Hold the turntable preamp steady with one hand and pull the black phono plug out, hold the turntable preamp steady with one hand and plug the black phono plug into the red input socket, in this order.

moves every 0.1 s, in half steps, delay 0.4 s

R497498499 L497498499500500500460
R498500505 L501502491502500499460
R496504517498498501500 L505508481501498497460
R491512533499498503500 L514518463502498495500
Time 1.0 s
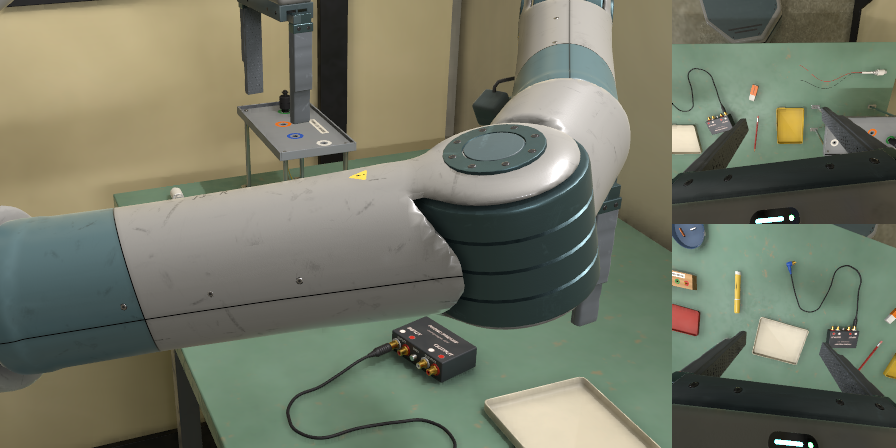C526 R551616454500600500450500587128e526558373 L481601550500600500450500587128e402545581

R489520549498496505500 L520528447503498492500
R485528566496496506500 L530540427505496492460
R482534582495494508500 L538552408506496489460
R480540593493494509500 L542560398508494486481e568506465
R478544598493494509500 L545564393509494486500
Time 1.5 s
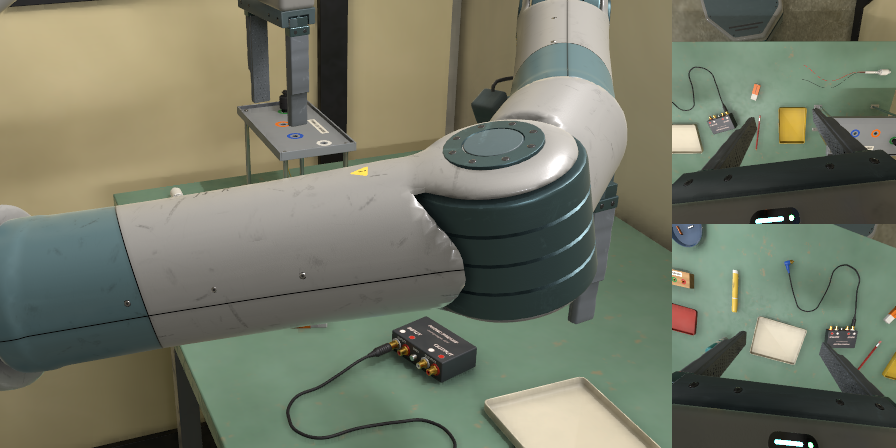C526 R550617458499600499450500586128e526559378 L483603546502600501449500586088e405546580

R477548601493494509500 L547568392509494486500
R476550599495494508500 L547572392508494486500
R475554597495494508500 L548574396507494485500
R474556595495494508500 L549576398507494485500
R474560594495494508500 L548582402509494484500e587530437
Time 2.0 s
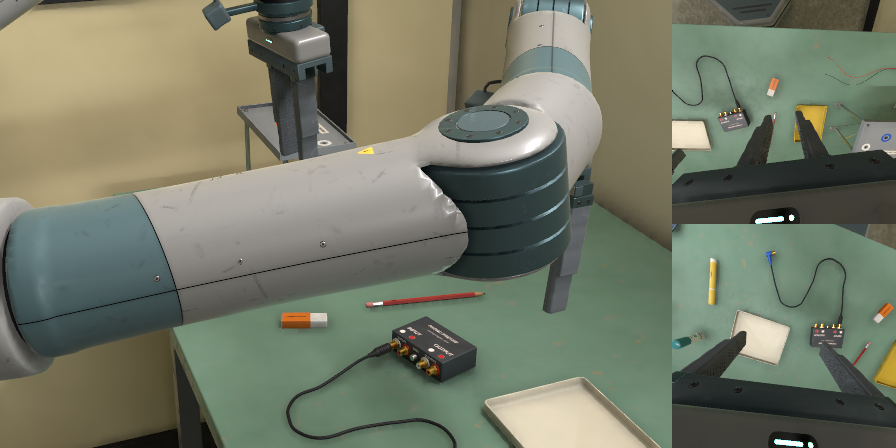C526 R547625476492600494446501584128e526563398 L491615527509599508446499584040e417547574

R474562589495494508500 L548586407509494484500e587532430
R473570581495492508500 L549592415509494484500
R472578573495492508500 L550598425508494486500
R473578558494494507500 L545596444508496486500
R476570539496496506500 L538584464506496489500
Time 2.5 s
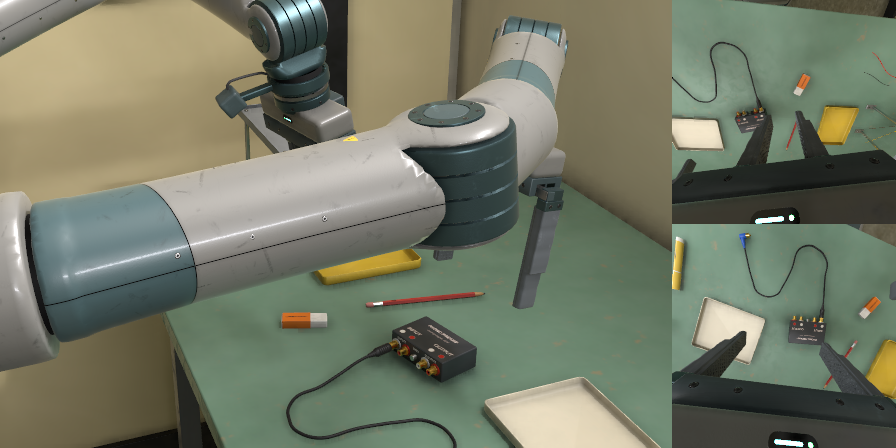C526 R543637495485598489443500582128e521571422 L501631508518597514442499582040e434552562

R480556521497496503500 L527566481505498490500
R486542508 L519548493503498492500
R490526502 L512532498
R495514498500500500500
hold
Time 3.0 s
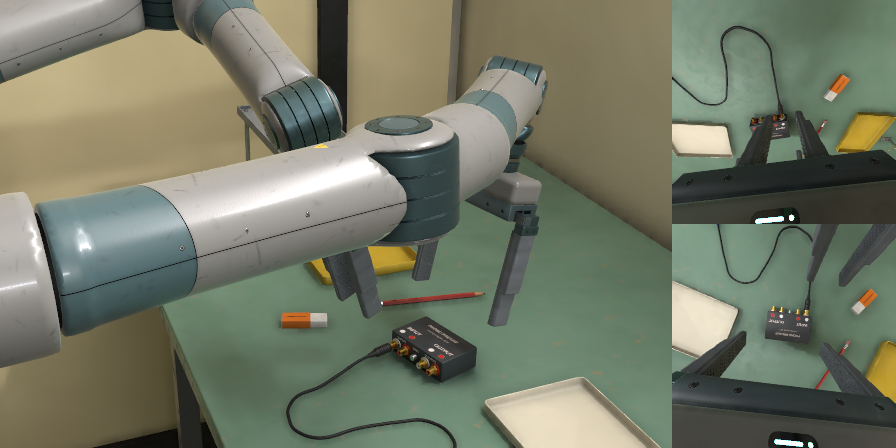C526 R538651506480597485440500580128e514580439 L510649498525595520440499580040e447561551

hold
hold
hold
hold
R497498497 L497498499
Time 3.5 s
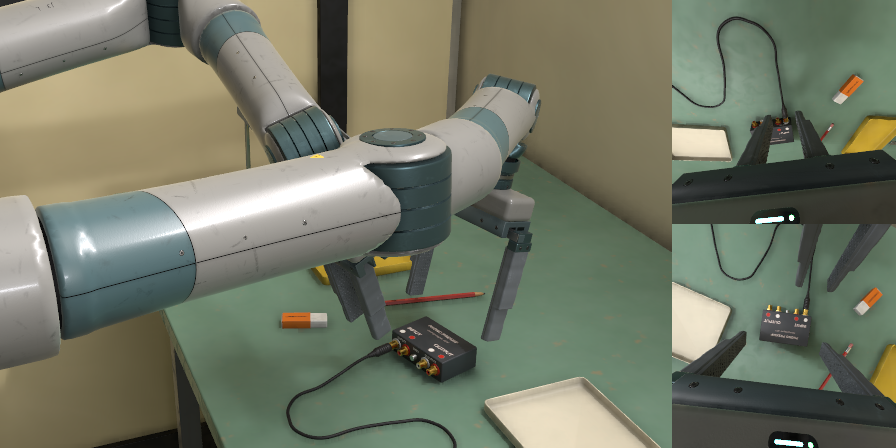C526 R537655506480597484439500579128e513583440 L511653497527594521439500579040e448565551

R494496496 L497496499
hold
L497496499
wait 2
R497510497 L501510502
R495522498 L505526507e504516499
R492540495 L511546511
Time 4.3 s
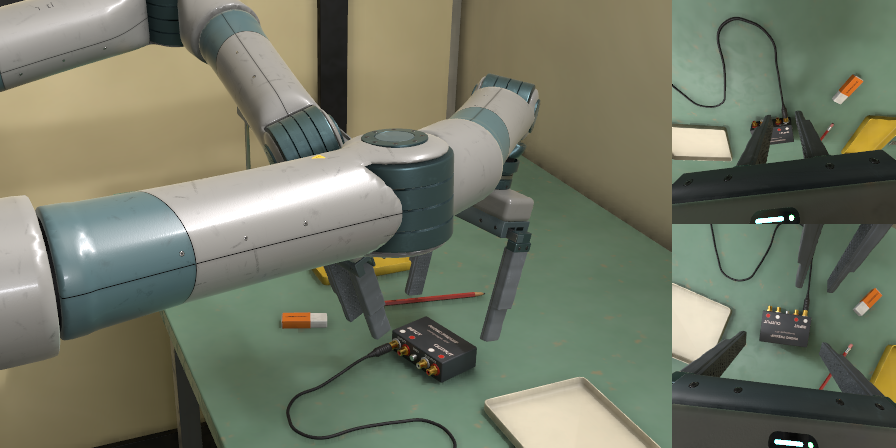C526 R537655506480597484439500579128e514582439 L511653497527594521439500579040e448564551

R489550494500498500500 L516556513
R488548490 L515556511
R488542492 L512548508
R491530493 L509534507
R493520494 L504526505
R493514494 L504516505
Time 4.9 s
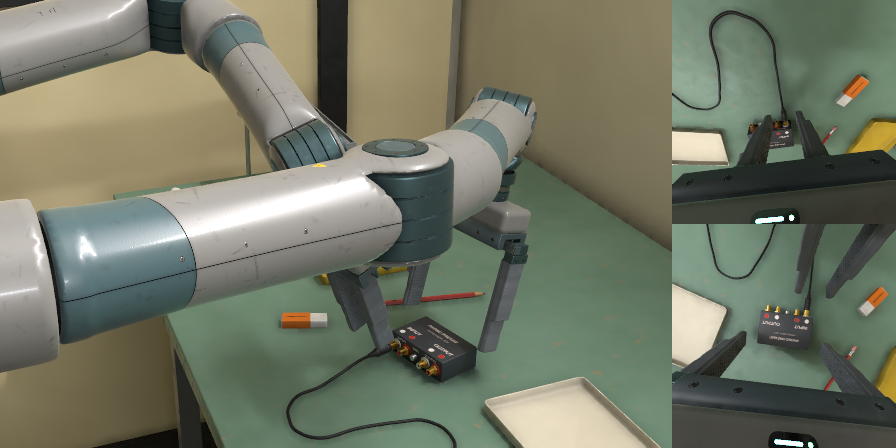C526 R536661505480597484439500579128e514587439 L513660499527594521439500579040e449569550

R494510496 L501512502
hold
hold
hold
R497498499500500500460
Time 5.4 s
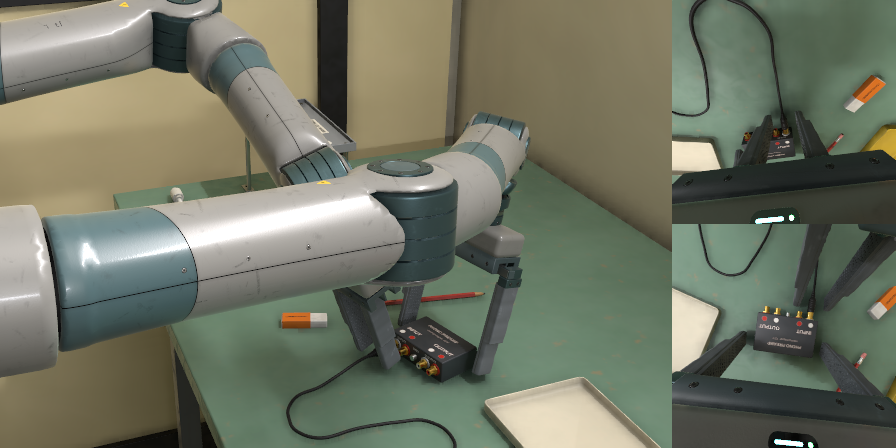C526 R535666504480597484438500579128e514589437 L515666500527594521439500579040e449573550

R499498498500500500460
R497498499500500500460
R497498499500500500460
R497498499500500500490 L500498500500498500460
R497498499500500500490
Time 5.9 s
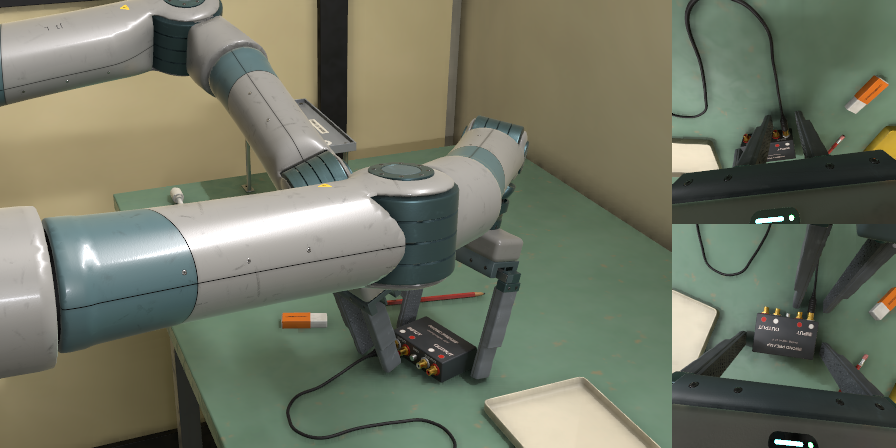C526 R535667504480597484438500579110e514590437 L515667500527594521439500579040e449574550

R497498499500500500490
hold
hold
hold
R500498500 L494498496
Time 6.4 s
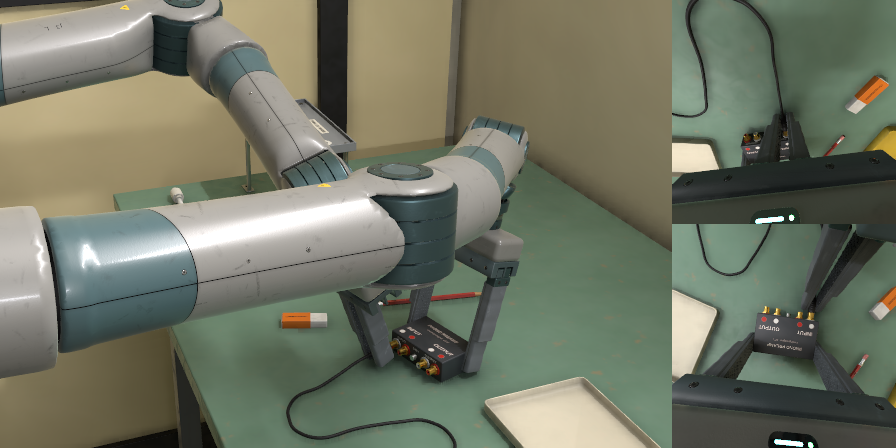C526 R535667504480597484438500579095e514590437 L515667500527594521439500579011e449574550

R503498501502502499500 L491498493498500501500
R505498502501504497500 L488500490
R508496503 L482500486497500503500
R510496505 L478500481
R510496505503506497500 L474500478498502505500
R508496503 L472500478e504498494
R500498500502502499500 L482498487e504498494
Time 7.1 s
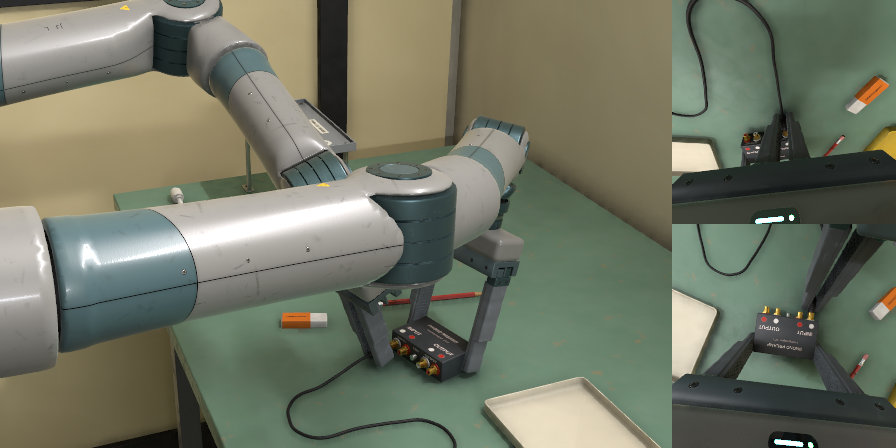C526 R535667504480597484438500579095e514590438 L515667500528594521438501579011e449574551

R492498495498496501500 L492496495502500499500e504496494
R486500492499494503500 L496496500503498497500e504500494
L499498498e504502494
L503498492
L508498486
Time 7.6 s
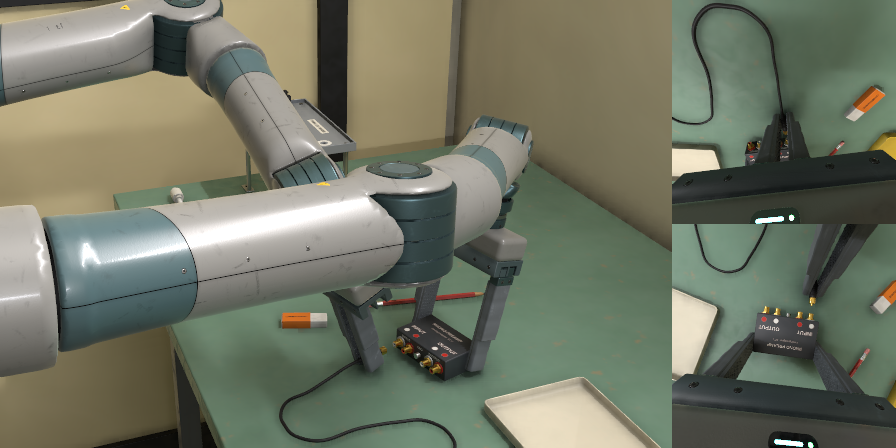C526 R536667505480597485440500580095e514589438 L512667498526595520439500579011e450573550

L513498482
R497498497500500500500 L513498482
L512498487
L509498490
hold
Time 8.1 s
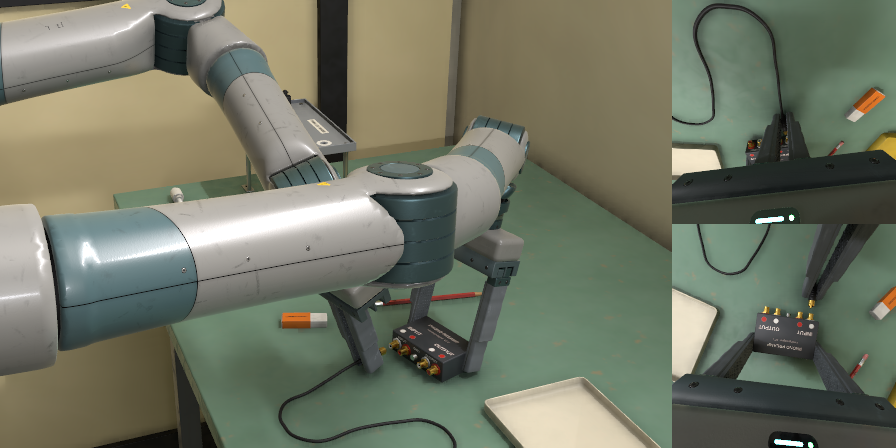C526 R535667504480597484438500579095e514589438 L512667496527594521438500579011e451573548

hold
hold
hold
L501498502
L506496504
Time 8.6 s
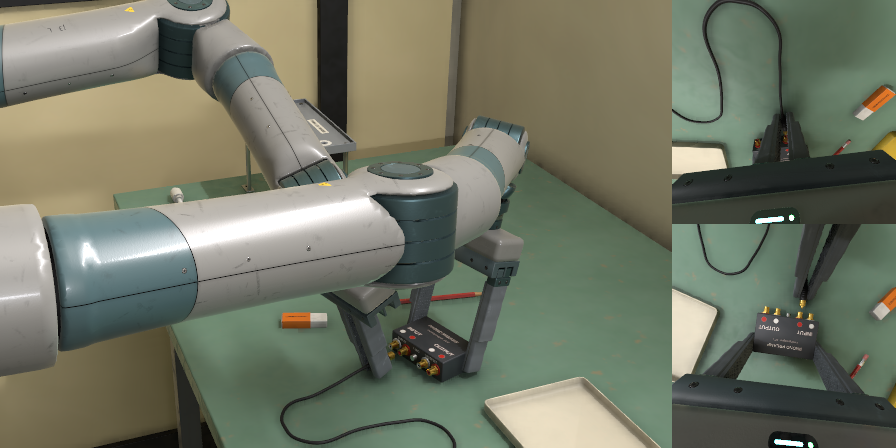C526 R535667504480597484438500578095e514589437 L515667494527594521438500579011e452574546

L509496507
R495500498 L512496508
R492500497499500503500 L514498514501498497500
R490500495499498503500 L517498517
R487500494497498503500 L521496520503498497500
R484502491497496503500 L521496522
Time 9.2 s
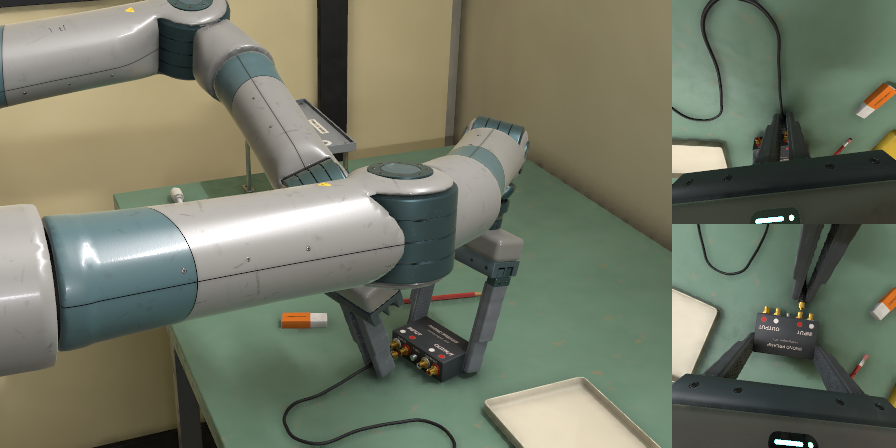C526 R535667504480597484438500578095e514589437 L516667495527594521438500579011e452574546

L521494520504498494500
hold
R489500494497498503500 L509496512502500495500
R492500495499498503500 L504496505501500497500
R497500497498500501500 L498498501502500499500
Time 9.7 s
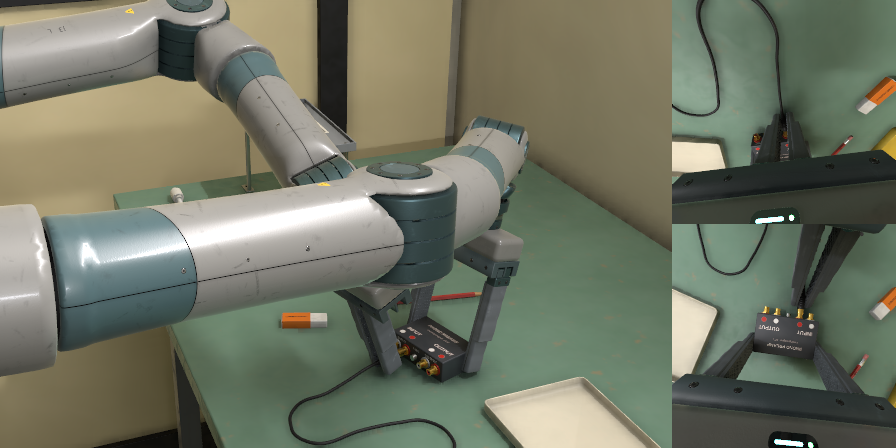C526 R535667504480597484438500579095e514589437 L518667497526594521438500578011e452574546

R499498498500500500500 L496498495500500500500e501498497
R500498500 L494498496
hold
hold
hold
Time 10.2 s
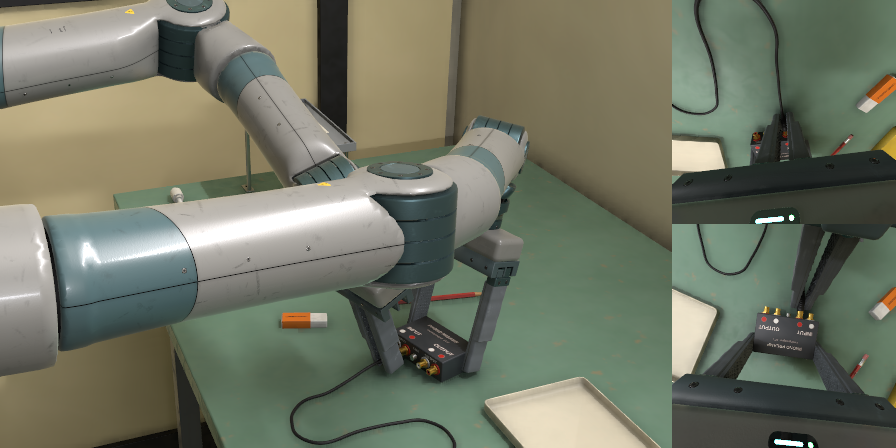C526 R535667504480597484438500579095e514590438 L518667497527594521438500578011e452575547

L497498497500500500540
R499498498500500500534 L497498499
hold
hold
hold
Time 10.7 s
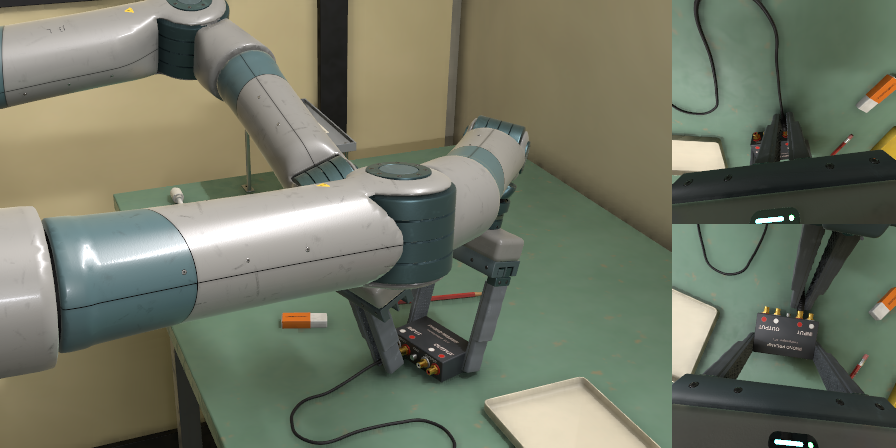C526 R535667505480597484438500579095e514590438 L518667497527594521438500579026e452574546

hold
R495490498 L495490498
R497480499 L492480497
R497464499 L488466492
R497450499 L485454489
R497426497 L479432484
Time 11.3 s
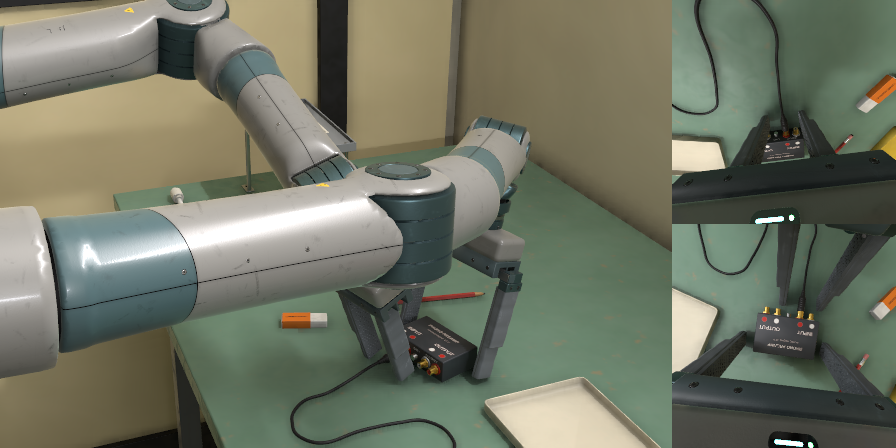C526 R535667504479596484438500579128e514590438 L518667497527594521438500578051e452574547

R497408497 L476414481e493444498
R497406497 L475412480
R497416497 L476420481
R497434499 L479438484
R497452499 L486454491
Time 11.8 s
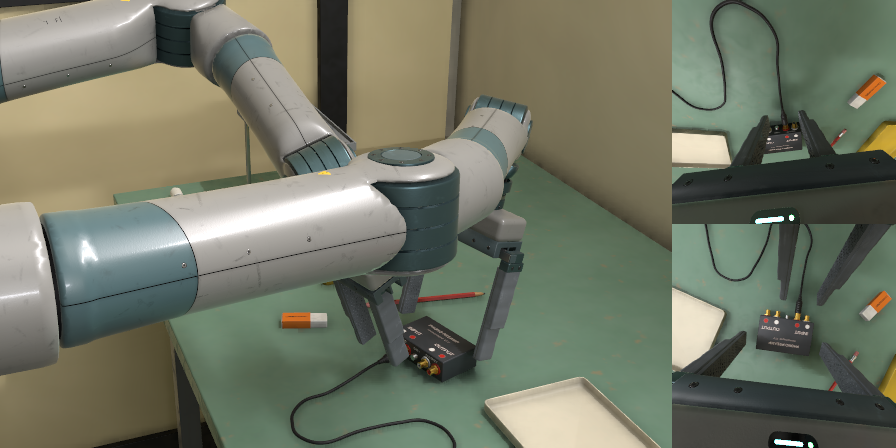C526 R535657505480597484438500579128e515584437 L515657495527594521438500579051e451568547

R497470499 L492472495
hold
hold
hold
hold
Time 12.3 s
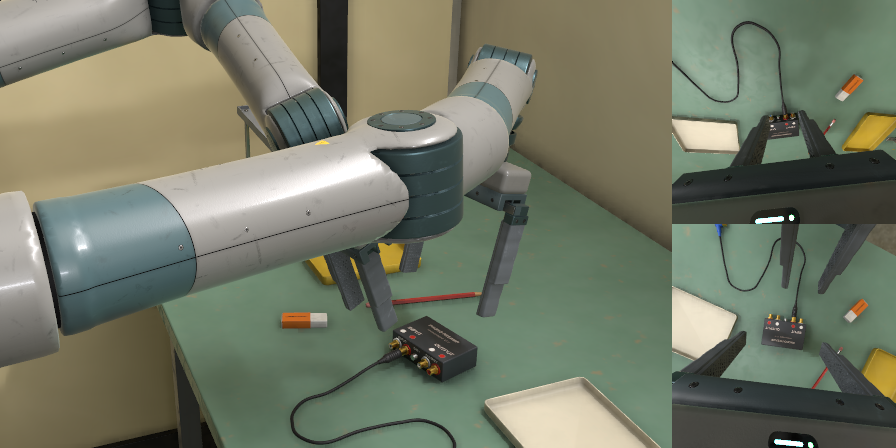C526 R535644504479597484438500579128e515577437 L512645492527594521438500578051e449559547

hold
hold
hold
hold
hold
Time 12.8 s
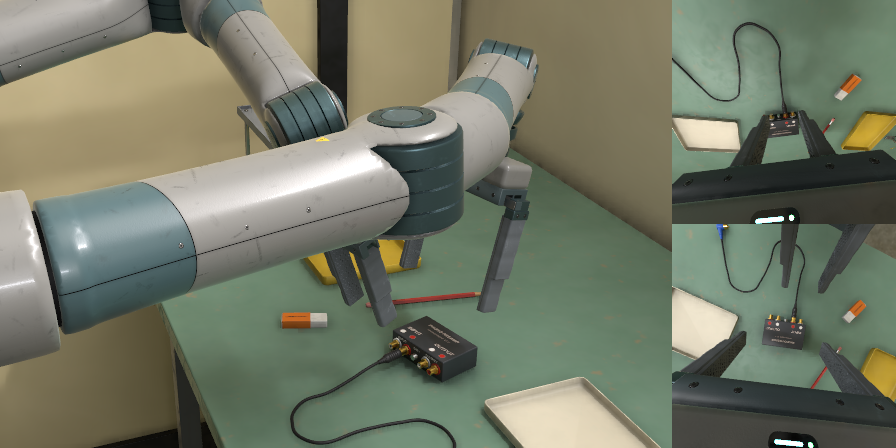C526 R535644504479596484438500579128e515577437 L512644492527594521438500578051e449559547

hold
hold
L497498499
hold
hold
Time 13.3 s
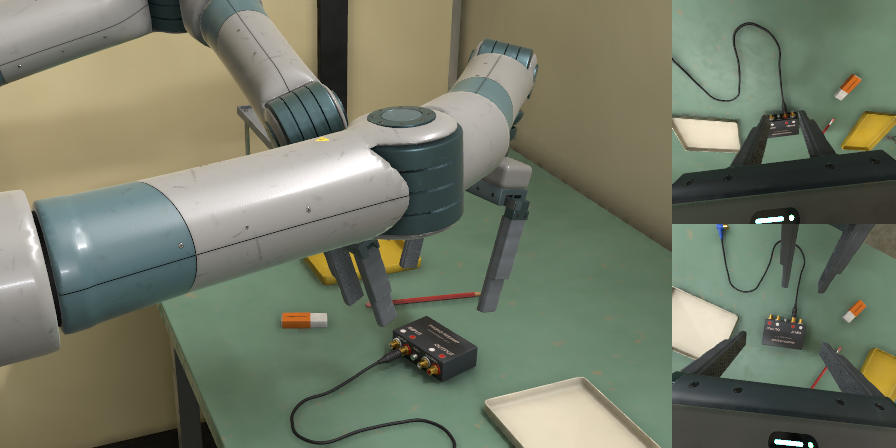C526 R535644504479596484438500579128e515577437 L512644492527594521438500578051e449559547

done
